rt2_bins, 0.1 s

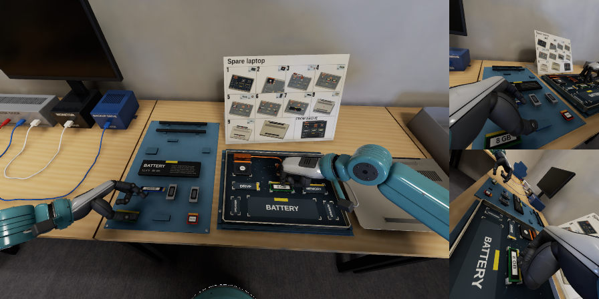R 460 -163 41, 7 12 -99, 49 86 14, 0, tips 21 44 81, 17 48 125, 6 43 75. L 363 243 60, -4 -77 -63, -100 5 -1, 25, tips 15 -19 124, 15 -75 125, 6 -43 74. Base. Camera 179 3 530, 63 3 -77, 4 -100 0

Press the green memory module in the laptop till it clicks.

0 128 128 128 128 128 128 255 128 128 128 128 128 128 128 128 128 128 132 128 128 128 128 188 128 128 128 128 128 128 128 128 128 128 128 128
